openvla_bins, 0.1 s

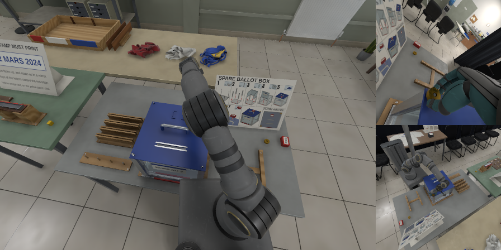R 100 -72 721, 0 56 83, 83 46 -31, 20, tips 13 23 104, 17 57 105, 3 55 105. Base. Head 0 56. Camera 818, 0 -56 -83

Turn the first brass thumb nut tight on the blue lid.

128 128 128 128 128 128 17 128 128 128 128 128 128 128 128 128 128 128 128 128 128
